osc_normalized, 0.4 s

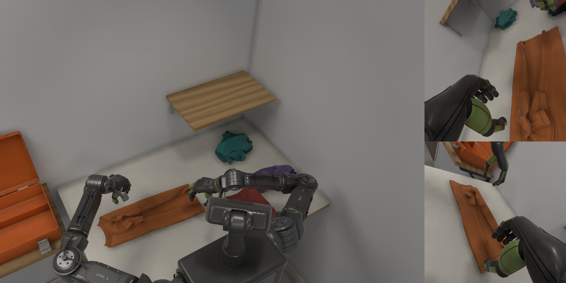R 420 -132 130, 12 9 -99, 80 58 15, 45, tips 15 17 125, 21 77 125, 4 77 125, -13 77 122, -28 79 109. L 592 136 141, 10 4 -99, -52 86 -1, 44, tips 15 -17 124, 21 -77 125, 4 -77 125, -13 -78 122, -28 -80 109. Base. Camera -413 395 1429, 59 -41 -70, -53 -85 5

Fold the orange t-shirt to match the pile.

[0.000, 0.000, 0.000, 0.000, 0.000, 0.000, 0.06, 0.000, 0.000, 0.000, 0.000, 0.000, 0.000, 0.000, 0.000, 0.000, 0.000, 0.000, 0.000, 0.000, 0.000, 0.000, -0.062, 0.174, 0.062, -0.056, 0.110, -0.022, 0.07, 0.000, 0.000, 0.000, 0.000, 0.000, 0.000, 0.000, 0.000, 0.000, 0.000, 0.000, 0.000, 0.000, 0.000, 0.000, 0.000, 0.000, 0.000]
